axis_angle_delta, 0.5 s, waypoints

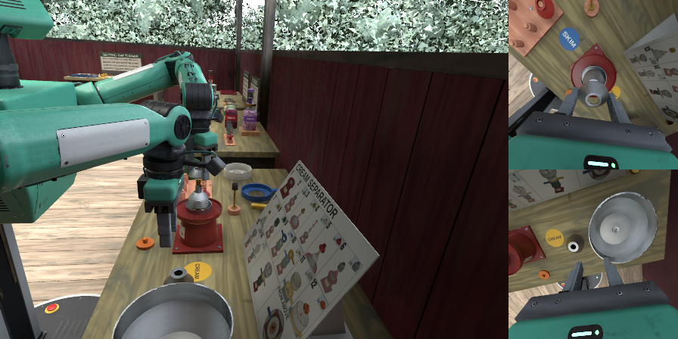R 456 -294 210, 0 -1 -100, -7 -100 1, 41. L 499 3 212, 0 0 -100, 66 -75 -1, 55. Base. Camera 532 -791 537, 15 92 -37, 99 -13 6

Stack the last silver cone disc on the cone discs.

right position: 0.0 0.0 0.0; rotation: -0.75 -0.62 -0.24 0.1
left position: -0.1 0.0 -3.7; rotation: 0.18 -0.98 0.10 0.1; gripper: 5.2
base: 0.0 0.0 0.0
